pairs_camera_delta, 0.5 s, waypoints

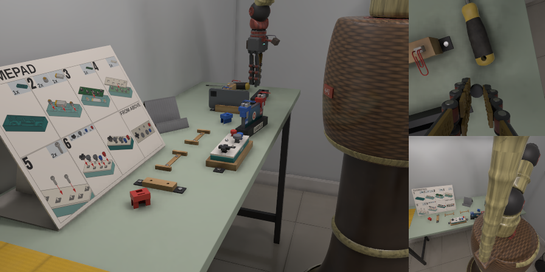R 220 -239 1582, 0 94 35, 58 -28 77, 20. Base. Camera 382, 0 -94 -35

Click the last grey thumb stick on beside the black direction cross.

position x=-19 y=-41 z=-112 rotation rx=-0.1 ry=-13.7 rz=-5.1 grip=-19 | base forward=+0 left=+0 turn_left=+0.0
